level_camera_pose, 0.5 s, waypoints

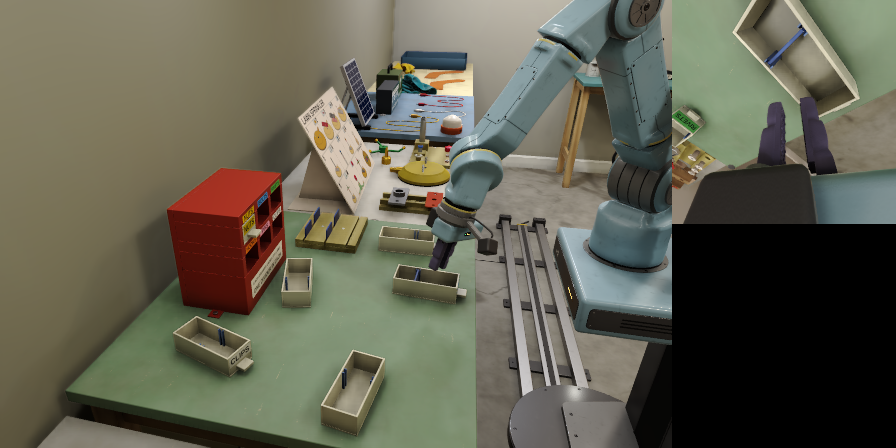R 183 472 780, -27 96 -7, 73 25 63, 14. Base. Camera 552, 0 45 89, 100 1 0
R546618445473596493573525563014 B500500500

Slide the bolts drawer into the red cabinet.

R551623440464593510530501595014
